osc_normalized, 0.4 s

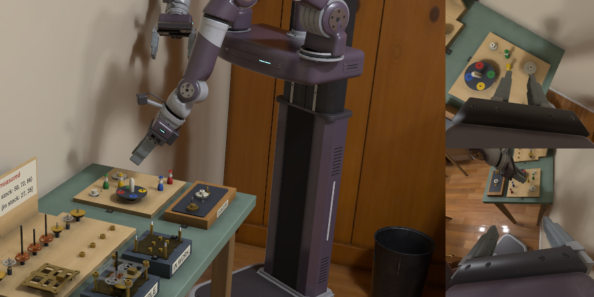R 310 -150 281, 47 49 -73, 70 -71 -4, 94. L 562 57 89, 45 -38 -81, -65 -76 -1, 34. Base. Camera 1569 1515 779, -62 -70 -35, -76 64 6

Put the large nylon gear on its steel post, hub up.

[-0.001, -0.003, 0.000, 0.000, 0.000, 0.000, -1.00, 0.111, -0.326, -0.061, -0.007, -0.002, -0.140, 0.21, 0.000, 0.000, 0.000]
